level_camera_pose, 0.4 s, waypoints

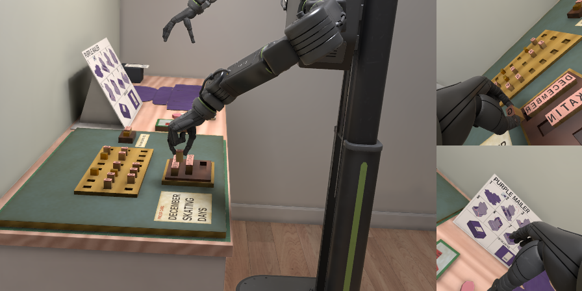R -125 243 2006, 0 100 0, -100 0 0, 81, tips 13 -10 103, 18 89 104, 3 90 105, -11 90 102, -24 88 86. L -70 442 1338, -1 100 0, 100 1 2, 5, tips 13 -28 104, 13 -54 105, 6 -37 53, -8 -34 48, -18 -34 44. Base. Camera 1343, 2 30 95, 100 -6 0
R469561751500600500400500500081t500500500i500500500m500500500r500500500l500500500 L482610585499600500600501502005t500500500i500500500m500500500r500500500l500500500 B500500500

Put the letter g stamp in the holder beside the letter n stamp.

L489616590499600501600501500000t501490497i502510497m500499499r499499499
